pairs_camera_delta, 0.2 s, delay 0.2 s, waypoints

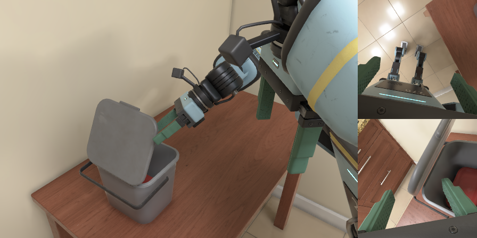R -51 35 782, -77 62 14, -7 -31 95, 74. L 137 22 429, -1 83 55, -11 -55 83, 110. Camera 1538, 1 -83 -55

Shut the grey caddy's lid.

R: position x=+45 y=+36 z=+63 rotation rx=-9.7 ry=-11.4 rz=-2.0 grip=+12 | L: position x=+0 y=+0 z=+0
